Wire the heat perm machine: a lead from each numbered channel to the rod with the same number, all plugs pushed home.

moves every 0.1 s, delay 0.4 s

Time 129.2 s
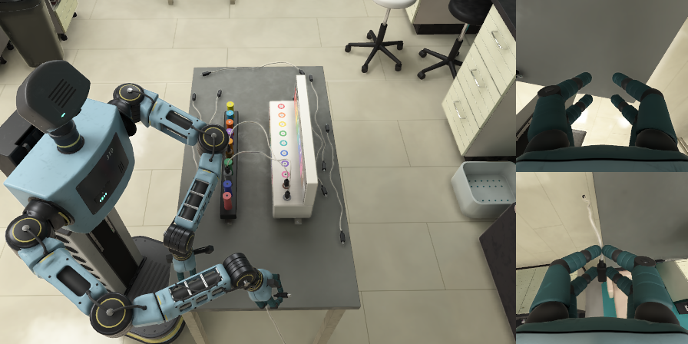C554 R508796351543590503509492599000t519492629i519508629m481512631r481487631e414739320 L440813376495600499524501403027t518522632i519478631m481478631r481522631e462742449

hold
hold
hold
hold
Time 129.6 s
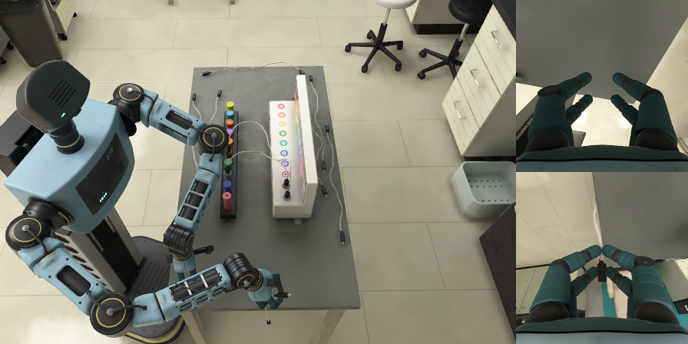C554 R508796351543590503509492599000t519492629i519508629m481512631r481487631e414739320 L440813376496600499524500403027t518522632i519478631m481478631r481522631e462742449

hold
hold
hold
hold
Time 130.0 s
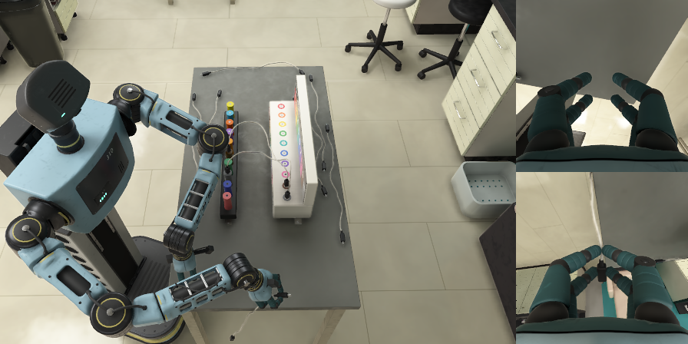C554 R508796351543590503509492599000t519492629i519508629m481512631r481487631e414739320 L440813376496600499524500403027t518522632i519478631m481478631r481522631e462742449

hold
hold
hold
hold
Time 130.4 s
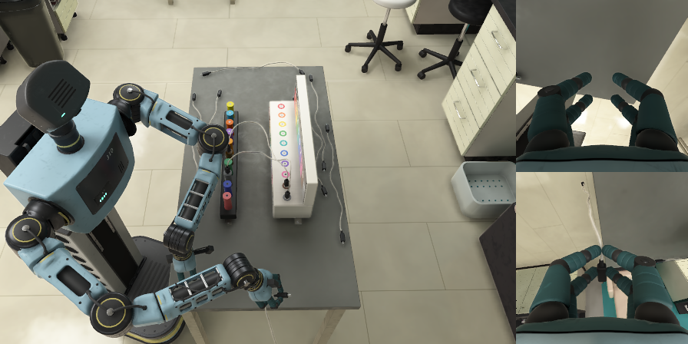C554 R508796351543590503509492599000t519492629i519508629m481512631r481487631e414739320 L440813376496600499524500403027t518522632i519478631m481478631r481522631e462742449

hold
Rm500468481
hold
hold
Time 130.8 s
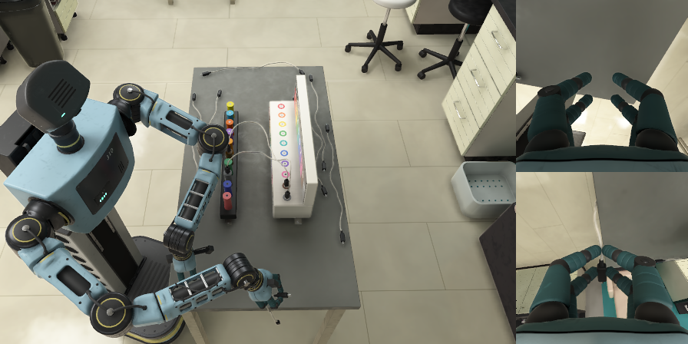C554 R508796351543590503509492599000t519492629i519508629m481512631r481487631e414739320 L440813376496600499524500403027t518522632i519478631m481478631r481522631e462742449

hold
hold
hold
hold
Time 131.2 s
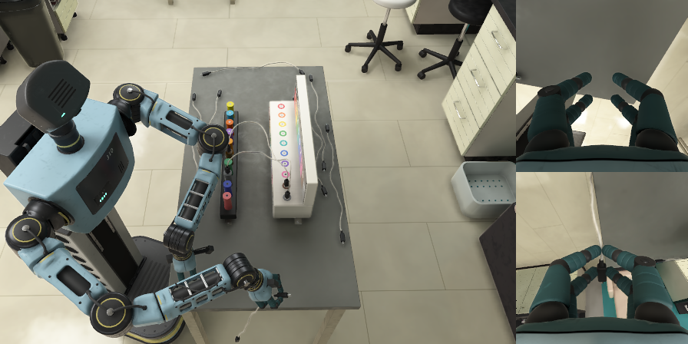C554 R508796351543590503509492599000t519492629i519508629m481512631r481487631e414739320 L440813376496600499524500403027t518522632i519478631m481478631r481522631e462742449

hold
hold
hold
hold
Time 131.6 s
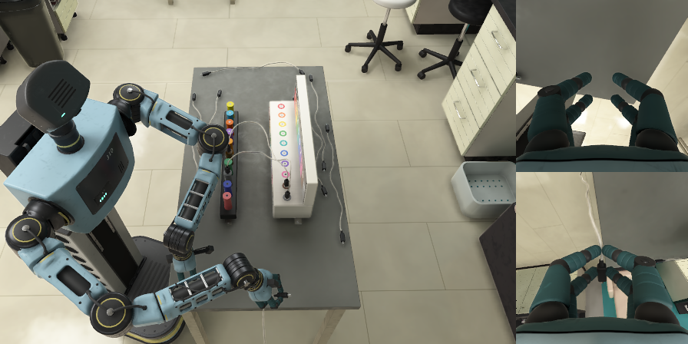C554 R508796351543590503509492599000t519492629i519508629m481512631r481487631e414739320 L440813376496600499524500403027t518522632i519478631m481478631r481522631e462742449

hold
hold
hold
hold
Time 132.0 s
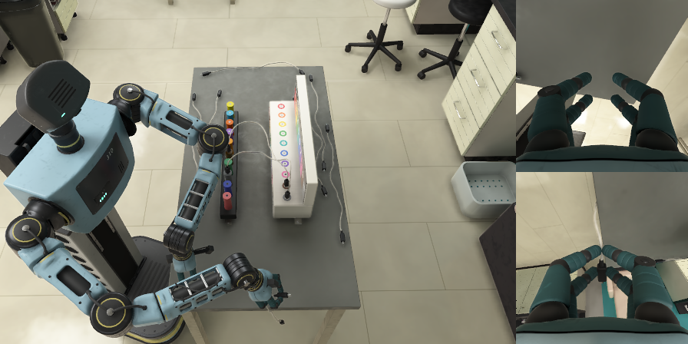C554 R508796351543590503509492599000t519492629i519508630m481512631r481487631e414739320 L440813376496600499524500403027t518522632i519478631m481478631r481522631e462742449

hold
hold
hold
hold
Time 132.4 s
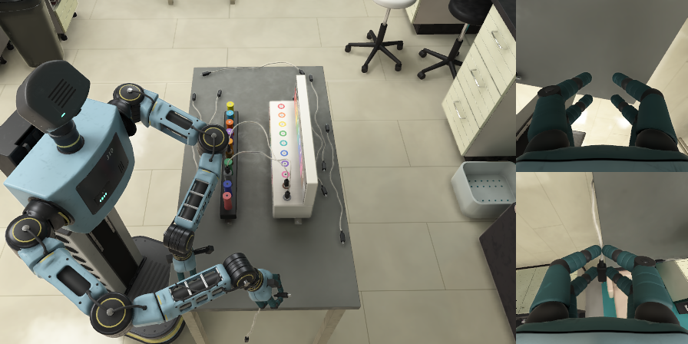C554 R508796351543590503509492599000t519492629i519508630m481512631r481487631e414739320 L440813376496600499524500403027t518522632i519478631m481478631r481522631e462742449

Rr500532481
hold
hold
hold
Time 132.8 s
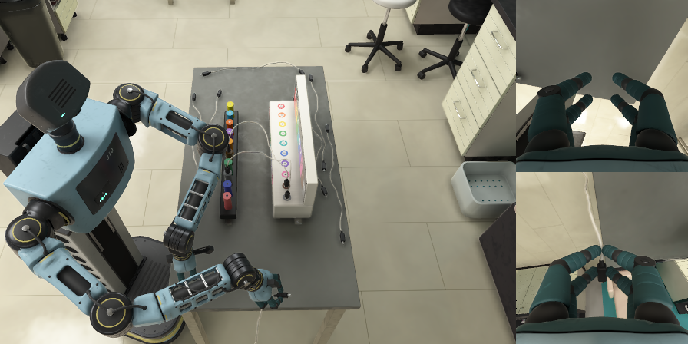C554 R508796351543590503509492599000t519492629i519508630m481512631r481487631e414739320 L440813376496600499524500403027t518522632i519478631m481478631r481522631e462742449

hold
hold
hold
hold
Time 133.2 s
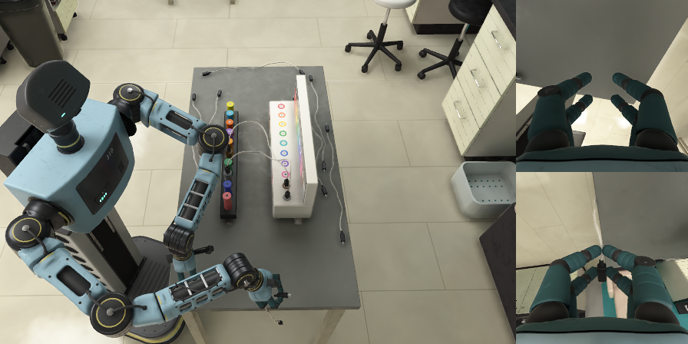C554 R508796351543590503509492599000t519492629i519508630m481512631r481487631e414739320 L440813376496600499524500403027t518522632i519478631m481478631r481522631e462742449

hold
hold
hold
hold
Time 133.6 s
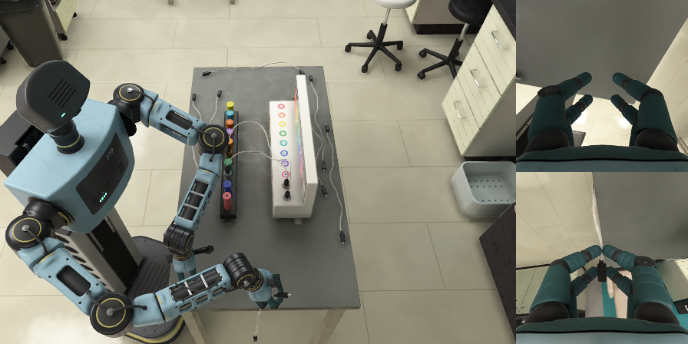C554 R508796351543590503509492599000t519492629i519508630m481512631r481487631e414739320 L440813376496600499524500403027t518522632i519478631m481478631r481522631e462742449

hold
hold
hold
hold
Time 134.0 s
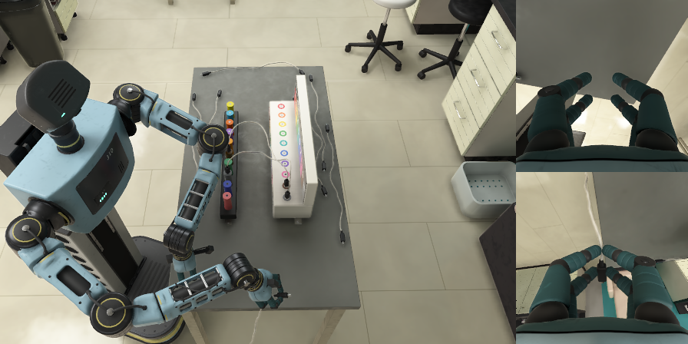C554 R508796351543590503509492599000t519492629i519508630m481512631r481487631e414739320 L440813376496600499524500403027t518522632i519478631m481478631r481522631e462742449

hold
hold
hold
hold
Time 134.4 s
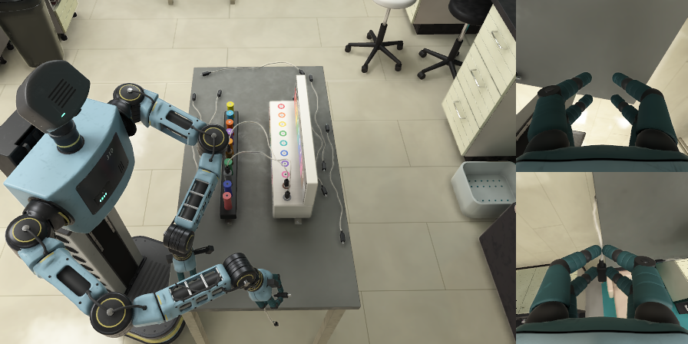C554 R508796351543590503509492599000t519492629i519508630m481512631r481487631e414739320 L440813376496600499524500403027t518522632i519478631m481478631r481522631e462742449

hold
hold
hold
hold
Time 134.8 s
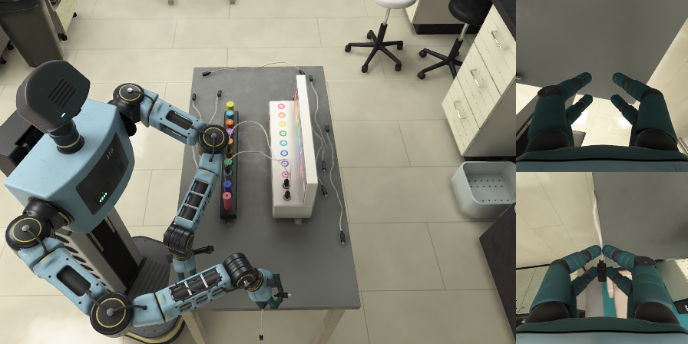C554 R508796351543590503509492599000t519492629i519508630m481512631r481487631e414739320 L440813376496600499524500403027t518522632i519478631m481478631r481522631e462742449

hold
hold
hold
hold
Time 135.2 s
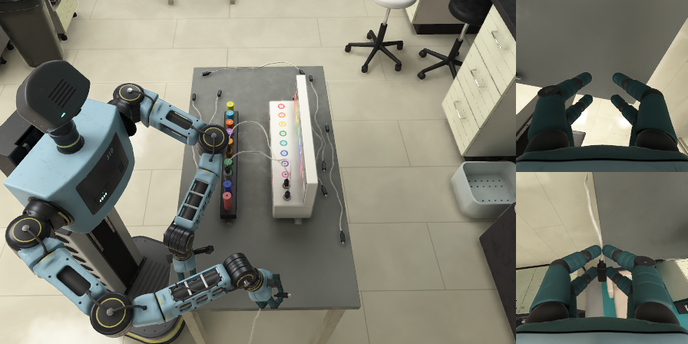C554 R508796351543590503509492599000t519492629i519508630m481512631r481487631e414739320 L440813376496600499524500403027t518522632i519478631m481478631r481522631e462742449

hold
hold
hold
hold
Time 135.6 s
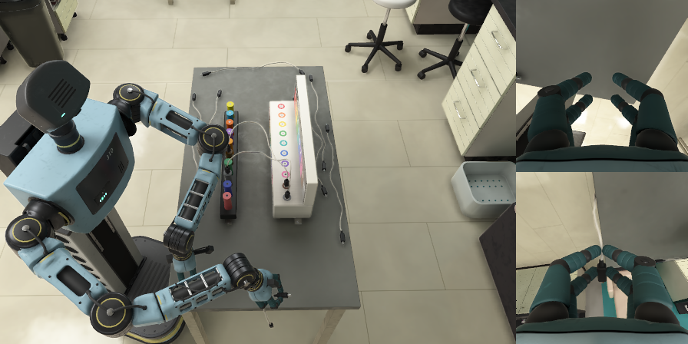C554 R508796351543590503509492599000t519492629i519508630m481512631r481487631e414739320 L440813376496600499524500403027t518522632i519478631m481478631r481522631e462742449

hold
hold
hold
hold
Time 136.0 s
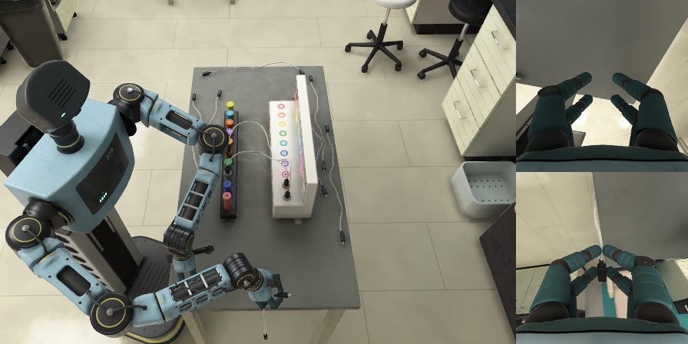C554 R508796351543590503509492599000t519492629i519508630m481512631r481487631e414739320 L440813376496600499524500403027t518522632i519478631m481478631r481522631e462742449

hold
hold
hold
hold
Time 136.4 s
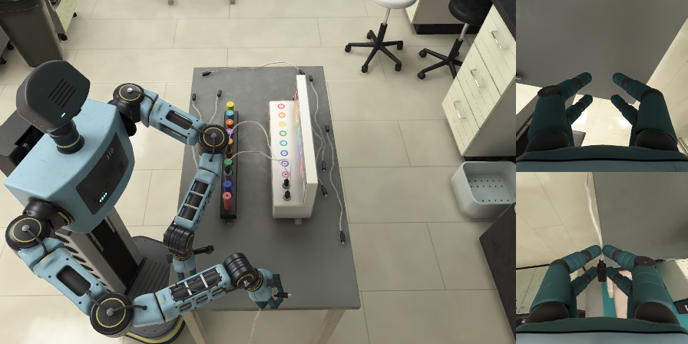C554 R508796351543590503509492599000t519492629i519508630m481512631r481487631e414739320 L440813376496600499524500403027t518522632i519478631m481478631r481522631e462742449

hold
hold
hold
hold
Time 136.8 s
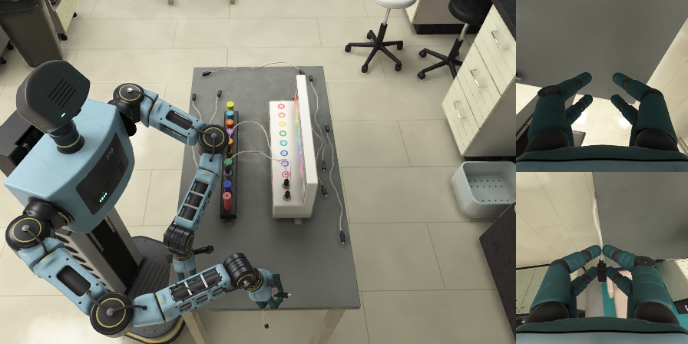C554 R508796351543590503509492599000t519492629i519508630m481512631r481487631e414739320 L440813376496600499524500403027t518522632i519478631m481478631r481522631e462742449

hold
hold
hold
hold
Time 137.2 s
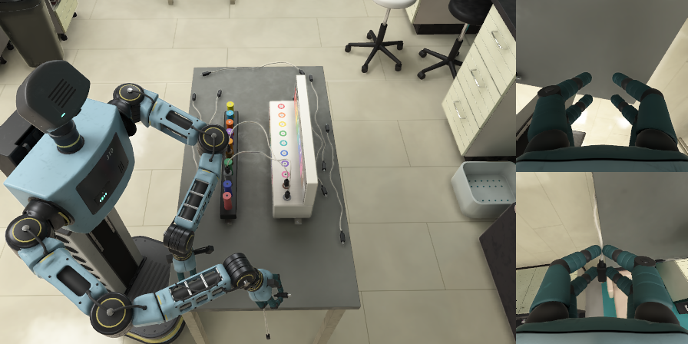C554 R508796351543590503509492599000t519492629i519508630m481512631r481487631e414739320 L440813376496600499524500403027t518522632i519478631m481478631r481522631e462742449

hold
hold
hold
hold
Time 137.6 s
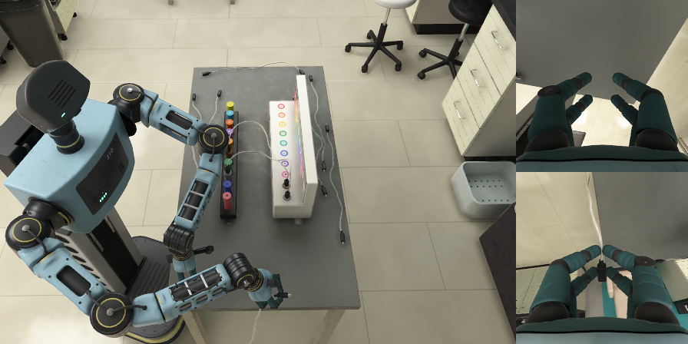C554 R508796351543590503509492599000t519492629i519508630m481512631r481487631e414739320 L440813376496600499524500403027t518522632i519478631m481478631r481522631e462742449

Rm500469481
hold
hold
hold
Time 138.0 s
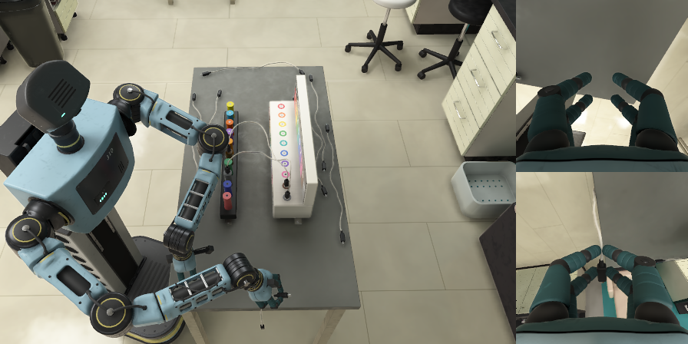C554 R508796351543590503509492599000t519492629i519508630m481512631r481487631e414739320 L440813376496600499524500403027t518522632i519478631m481478631r481522631e462742449

hold
hold
hold
hold
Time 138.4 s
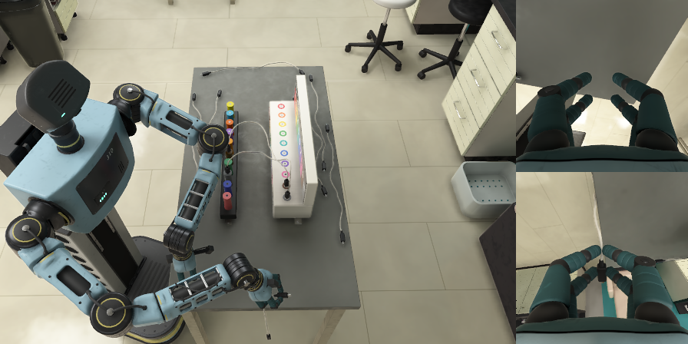C554 R508796351543590503509492599000t519492629i519508630m481512631r481487631e414739320 L440813376496600499524500403027t518522632i519478631m481478631r481522631e462742449

hold
hold
Ri500474483
hold
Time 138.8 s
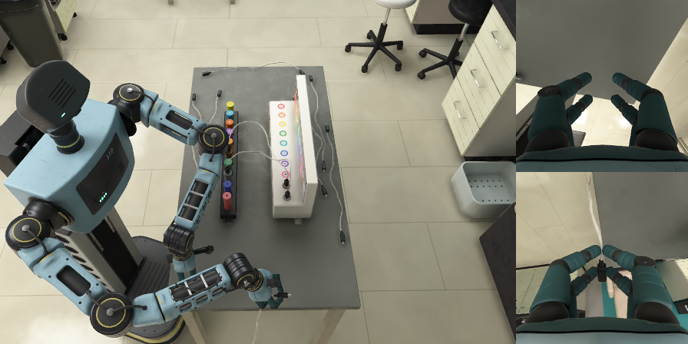C554 R508796351543590503509492599000t519492629i519508630m481512631r481487631e414739320 L440813376496600499524500403027t518522632i519478631m481478631r481522631e462742449

hold
hold
hold
hold
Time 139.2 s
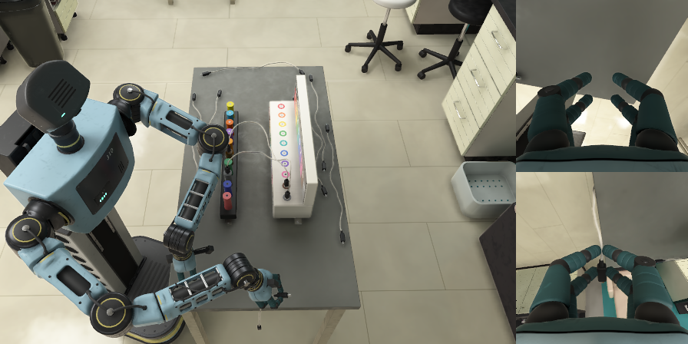C554 R508796351543590503509492599000t519492629i519508630m481512631r481487631e414739320 L440813376496600499524500403027t518522632i519478631m481478631r481522631e462742449

hold
hold
hold
hold
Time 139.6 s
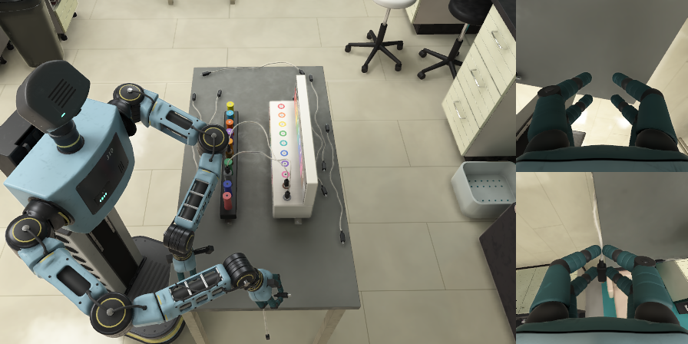C554 R508796351543590503509492599000t519492629i519508630m481512631r481487631e414739320 L440813376496600499524500403027t518522632i519478631m481478631r481522631e462742449

hold
hold
Rt500517491
hold
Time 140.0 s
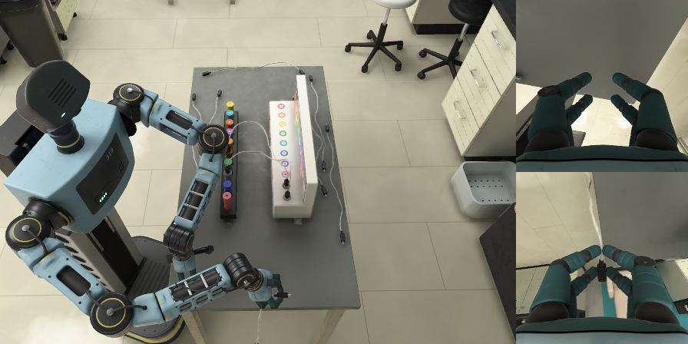C554 R508796351543590503509492599000t519492629i519508630m481512631r481487631e414739320 L440813376496600499524500403027t518522632i519478631m481478631r481522631e462742449

hold
hold
hold
hold
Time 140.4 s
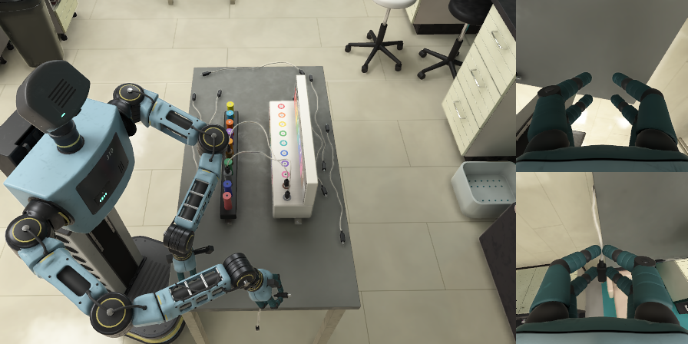C554 R508796351543590503509492599000t519492629i519508630m481512631r481487631e414739320 L440813376496600499524500403027t518522632i519478631m481478631r481522631e462742449

hold
hold
hold
R497490500499501498500 L499498504
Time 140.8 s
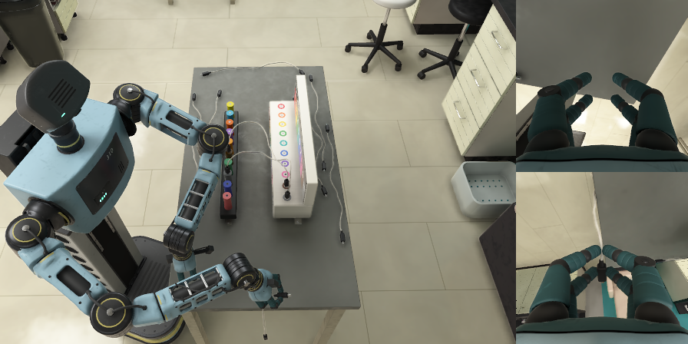C554 R508796351543590503509492599000t519492629i519508630m481512631r481487631e414739320 L440813376496600499524500403027t518522632i519478631m481478631r481522631e462742449

R494481499498502496500 L498497509
R491468498497503493500 L496495514
R488458497497503491500 L495493518e506493513
R487451497496504489500 L494492521
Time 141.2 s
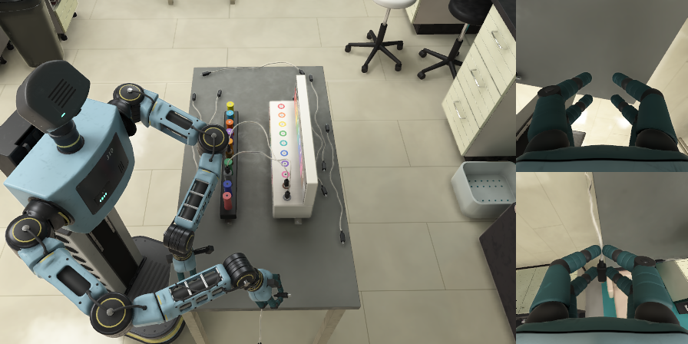C554 R508796351543590503509492599000t519492629i519508630m481512631r481487631e414739320 L440813376496600499524500403027t518522632i519478631m481478631r481522631e462742449

R486448496496504488500 L494492523
R486447496495504487500e486480483 L494492523
R486446496495504487500 L494491524
R485445496495504488500 L494491523
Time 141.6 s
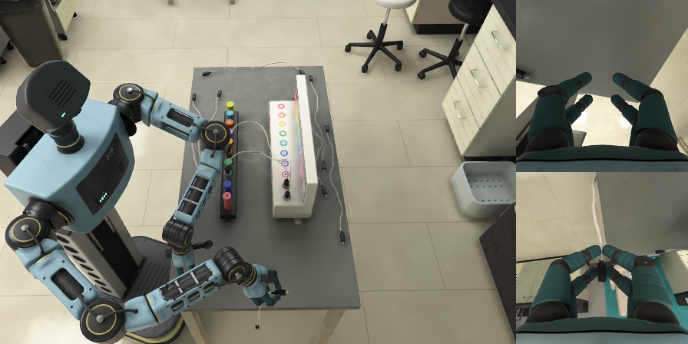C554 R506785350550587499512495599000t519492629i519508630m481512631r481487631e411736316 L439812381496600498524499403027t518522632i519478631m481478631r481522631e463741452

R485445496496504488500 L494491523
R486445497496503487500 L494492522
R487445499496503487500 L494492522
R487446500496503487500 L494493522
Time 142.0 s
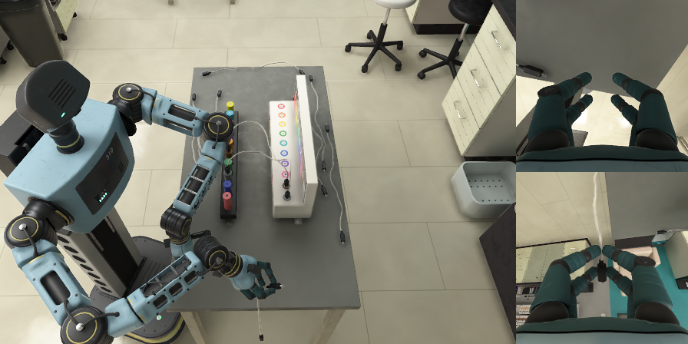C554 R502768348562578492516498599000t519492629i519508630m481512631r481487631e405730310 L438809388496600498524499403027t518522632i519478631m481478631r481522631e465739458

R487445501497502487500 L495493521
R487445502497502487500e491482495 L495493521
R488445502497502486500 L495493520
R488445503497502486500 L494493520
